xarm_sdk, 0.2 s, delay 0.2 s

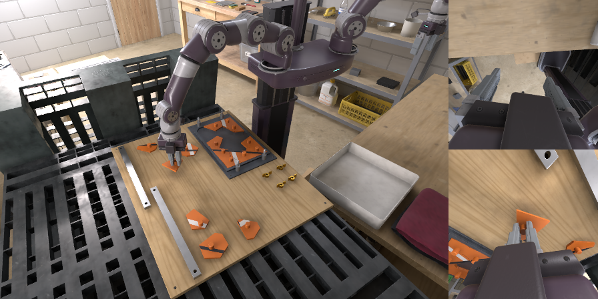R 155 -677 966, 0 -1 -100, -50 -86 1, 15. L 219 508 1206, 0 0 -100, 0 -100 0, 94. Base. Camera 918 -840 1672, -68 33 -65, 45 89 -1
right.set_servo_cartesian([154.9, -676.8, 966.3, 179.5, -0.5, -30.3])
right.set_gripper_position(133)
left.set_servo_cartesian([219.0, 507.7, 1205.9, -179.8, 0.1, 0.0])
left.set_gripper_position(850)
base.move(0.0, 0.0, 0.0)

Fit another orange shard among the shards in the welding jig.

right.set_servo_cartesian([95.3, -581.8, 967.6, 180.1, 0.0, -42.7])
right.set_gripper_position(0)
left.set_servo_cartesian([218.9, 507.7, 1206.1, -179.9, 0.0, 0.0])
